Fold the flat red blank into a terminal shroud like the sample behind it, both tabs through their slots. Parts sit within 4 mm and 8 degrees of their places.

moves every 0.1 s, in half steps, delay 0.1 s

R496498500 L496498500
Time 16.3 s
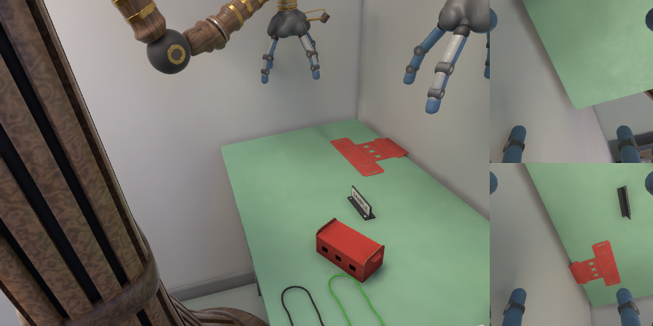C530 R597563405500600500442500581195t500390679i609500679m500609679r391500679e574484303 L528577519500600500558500419195t500610679i610500679m500390679r390500679e445540465

R488508500500504500500 L500506488499504498500
R478524501498510501500 L509518467499512498500
R465540503498514501500 L515528448497520499500
R458552503499516503500 L520532437496524497500
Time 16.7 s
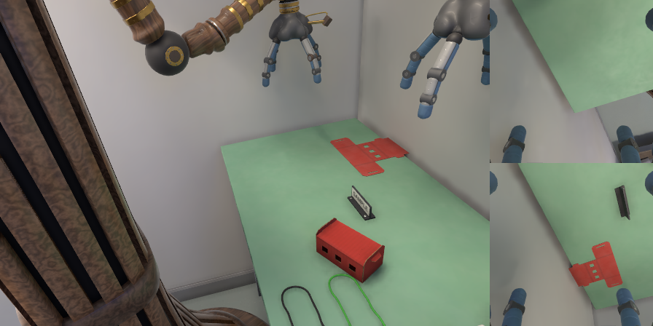C530 R595567405499600499446500584195t500390679i609500679m500609679r391500679e573486303 L530580514500600499553499415195t500610679i610500679m500390679r390500679e444541463

R453560501499520503500 L522538428495528496500
R448562501497522504500 L523542421494530497500
R446564502497522504500 L525542420494530497500
R446564502499522503500 L526542422494530497500
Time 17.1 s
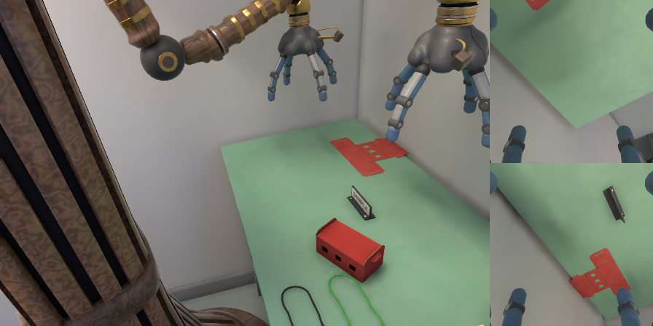C530 R585581405496600499459500591195t500390679i609500679m500609679r391500679e567496304 L535588498501600496534495406195t500610679i610500679m500390679r390500679e442542459

R460548502499516503500 L516532443495522498500
R480520502 L506512474497510499500
hold
L496498502499500498500
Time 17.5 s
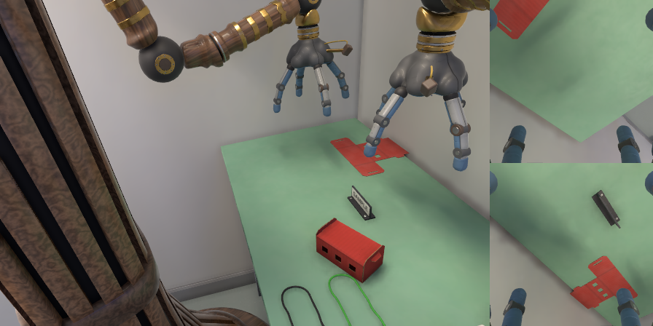C530 R578589405494600498468500595195t500390679i609500679m500609679r391500679e562503305 L539594488501600493521493402195t500610679i610500679m500390679r390500679e442543456

hold
hold
hold
R496496500 L494496501
R496496500
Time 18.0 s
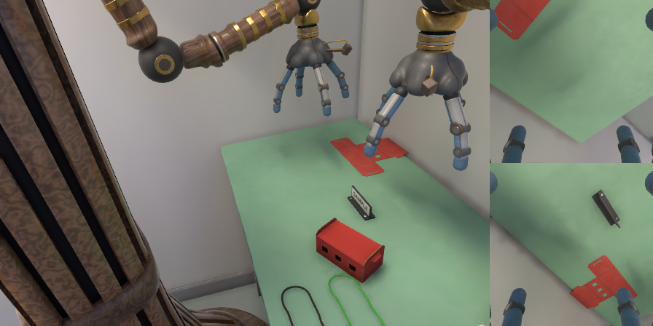C530 R578589405494600498468500595195t500390679i609500679m500609679r391500679e562503305 L539594488502600493521492402195t500610679i610500679m500390679r390500679e441543456

hold
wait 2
Li507500497r493500497
Li520500491r481500491
Li525500487r475500487
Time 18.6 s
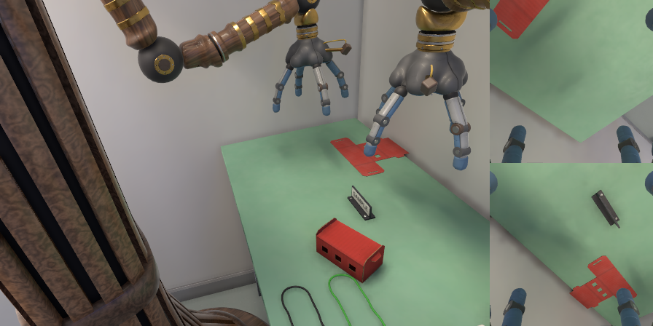C530 R578589405494600498468500595195t500390679i609500679m500609679r391500679e562503305 L538594488502600493521492403195t500610679i611500678m500390679r389500678e441543456

Li522500487r478500487
Li516500489r484500489
Li512500490r488500491
Lr492500493
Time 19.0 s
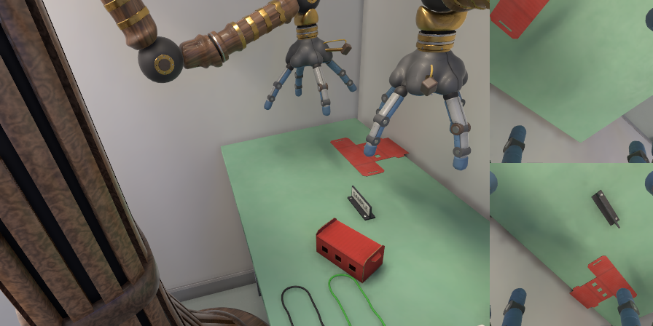C530 R578589405494600498468500595195t500390679i609500679m500609679r391500679e562503305 L538594488502600493521492403195t500610679i638500664m500390679r362500664e441543456

Li504500496
Ri501500500r499500500
Ri507500497r493500497
Ri517500492r483500492 Lr499500500
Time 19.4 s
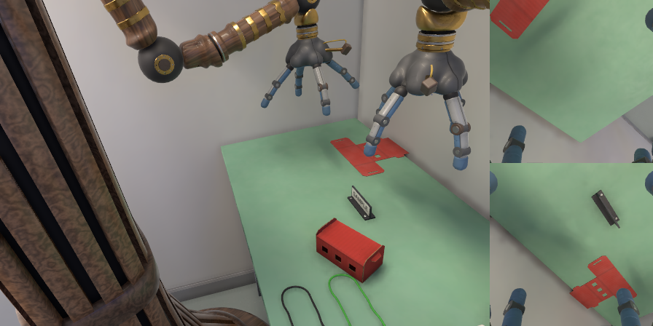C530 R578589405494600498468500595195t500390679i610500679m500609679r390500679e562503305 L538594488502600493521492403195t500610679i645500658m500390679r355500658e441543456

Ri526500486r474500486
Ri525500485r475500485
Ri520500486r480500486
hold
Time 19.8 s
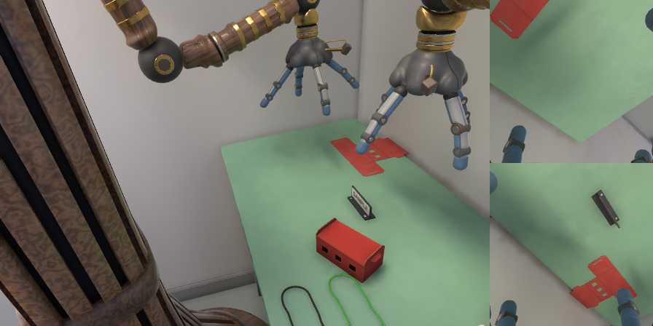C530 R578589405494600498468500595195t500390679i630500669m500609679r370500669e562503305 L538594488502600493521492403195t500610679i645500657m500390679r353500657e441543456

Ri506500495r494500495
hold
R493502499500502500500t500503500m500497500 L498502496500502500500t500496500m500503500
R481518499500508500500t500509500m500491500e494510506 L505512477497510499500t500491500m500509500
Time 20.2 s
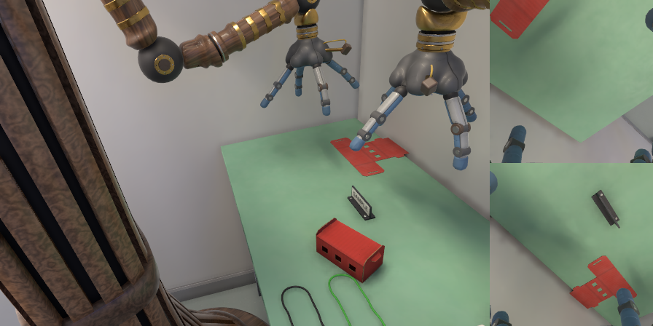C530 R578589405494600498468500595195t500390679i645500658m500609679r355500658e562503305 L538594488502600493521492403195t500610679i645500657m500390679r354500657e441543456

R469538501498514501500t500512500m500488500 L515524453497518499500t500488500m500512500
R457554501499518503500t500510500m500489500 L521534434496524497500t500490500m500511500
R448562501499522503500t500507500m500489500 L524540423495528498500t500493500m500511500
R448564501499522503500t500505500m500489500 L525542420493530499500t500495500m500511500
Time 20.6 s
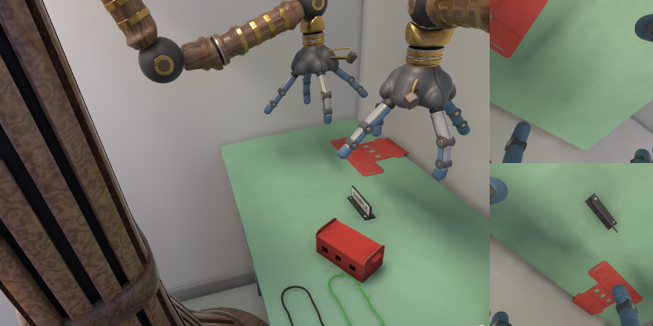C530 R572597405493600498477500597175t500403679i645500658m500597679r354500658e558508305 L542599479501600490509490401175t500597679i645500657m500403679r354500657e442543455

R451560502499520503500t500505500m500489500 L525540425493530499500t500495500m500511500
R460550502499518503500t500506500m500489500 L519532439495524498500t500494500m500511500
R470534503501512502500t500508500m500489500 L513522457497516499500t500493500m500511500
R482516501501506502500t500508500m500489500 L506510478497508499500t500492500m500511500
